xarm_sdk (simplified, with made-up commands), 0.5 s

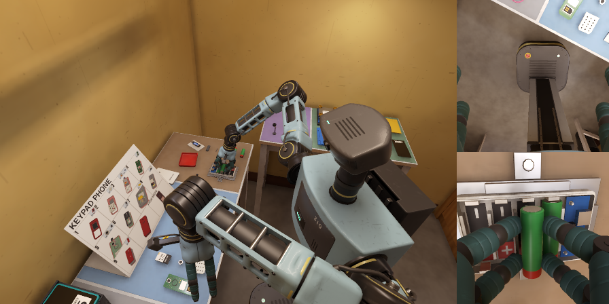R 267 -559 40, 18 -9 -98, 89 -42 20, 13, tips 19 -15 131, 19 14 131, -19 14 131, -19 -16 131. L 440 84 393, 0 0 -100, 0 -100 0, 112, tips 19 66 131, 19 -66 131, -19 -66 131, -19 66 131. Base. Camera 432 364 965, -15 -73 -66, -98 20 0
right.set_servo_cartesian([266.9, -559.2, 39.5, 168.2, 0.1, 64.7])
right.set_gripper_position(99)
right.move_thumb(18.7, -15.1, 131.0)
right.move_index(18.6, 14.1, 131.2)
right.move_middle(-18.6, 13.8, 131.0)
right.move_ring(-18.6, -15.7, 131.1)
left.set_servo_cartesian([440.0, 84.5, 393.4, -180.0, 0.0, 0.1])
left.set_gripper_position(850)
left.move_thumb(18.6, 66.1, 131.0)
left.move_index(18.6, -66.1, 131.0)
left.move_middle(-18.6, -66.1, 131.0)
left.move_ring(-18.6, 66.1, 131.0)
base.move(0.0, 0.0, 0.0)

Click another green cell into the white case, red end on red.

right.set_servo_cartesian([266.3, -558.6, 38.2, 168.2, 0.1, 64.7])
right.move_thumb(18.7, -16.7, 131.0)
right.move_index(18.6, 15.2, 131.8)
right.move_middle(-18.6, 14.3, 131.0)
right.move_ring(-18.6, -17.2, 131.1)
left.set_servo_cartesian([439.6, 84.8, 393.6, -180.0, -0.1, 0.1])
